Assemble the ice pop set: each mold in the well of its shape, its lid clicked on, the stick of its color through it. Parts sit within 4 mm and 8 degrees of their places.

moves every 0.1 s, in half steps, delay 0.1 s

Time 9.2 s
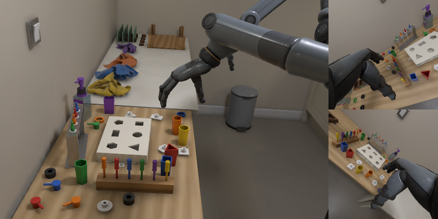C528 R561612566500600500400500490096t517487622i529606624m506607625r482607621e654510583 L519603468500600500600500509096t517513622i529394623m506393625r482393621e592549394

hold
R500500498
R494500488498496504500
R481500472496492508500
R471498455494488512500
R461494441494484518500
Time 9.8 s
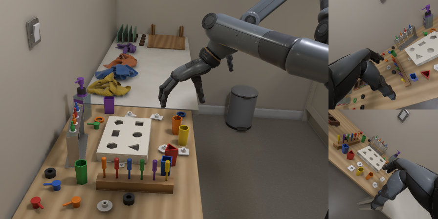C528 R558612562496600498401496486096t517487622i529606624m506607625r482607621e652513585 L519603468500600500600500509096t517513622i529394623m506393625r482393621e592549394

R453490427492482524500
R446484419491482528500e469542533
R444476415489486532500e469556539
R444470419491492536500e471568543
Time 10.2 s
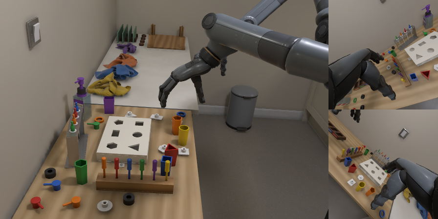C528 R549610548481598491405480476096t517487622i529606623m506607625r482607621e647518590 L518603468500600500600500509096t517513622i529394623m506393625r482393621e592549394

R445462429491498536500e471578541
R447456445493504534500e475588538
R453452463495512528500e481596536
R462456485496518522500e489602532
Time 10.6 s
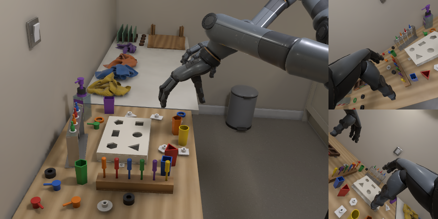C528 R535600531455588485415453477096t517487622i529606623m506607625r482607621e640539600 L518603468500600500600500509096t517513622i529394623m506393625r482393621e592549394

R470464509500522514500e494606524
R483476528502526504500e504614520
R495488546504526494500e510614512
R509502558506524486500e522610504
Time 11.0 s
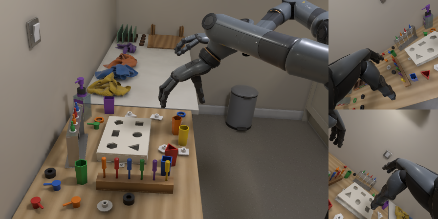C528 R529593535448585493416447492096t517487622i529606623m506607625r482607621e640562604 L518603468500600500600500509096t517513622i529394623m506393625r482393621e592549394

R523516564506518478500e530606495
R535528567505514472500e534602487
R547536565505508468500e538592481
R555538559503502466500e540582477
